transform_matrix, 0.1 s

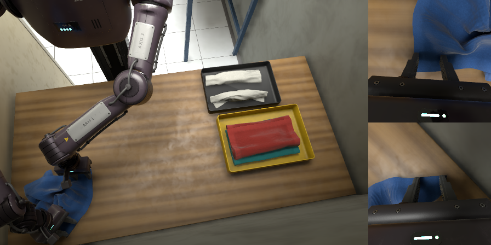R 661 -201 22, 23 26 -94, 75 -66 0, 37. L 487 -147 22, 26 -2 -97, -8 -100 -1, 41. Base. Camera 664 185 1012, -32 8 -94, 16 99 3
right matrix: 0.616 0.755 0.226 0.661 0.710 -0.656 0.258 -0.201 0.343 0.002 -0.939 0.022; gripper: 0.037
left matrix: 0.963 -0.083 0.258 0.487 -0.082 -0.997 -0.016 -0.147 0.259 -0.005 -0.966 0.022; gripper: 0.041
base: 0.000 0.000 0.000

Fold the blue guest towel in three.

right matrix: 0.616 0.755 0.226 0.661 0.709 -0.656 0.258 -0.201 0.343 0.002 -0.939 0.021
left matrix: 0.962 -0.084 0.258 0.487 -0.082 -0.996 -0.017 -0.147 0.259 -0.005 -0.966 0.020
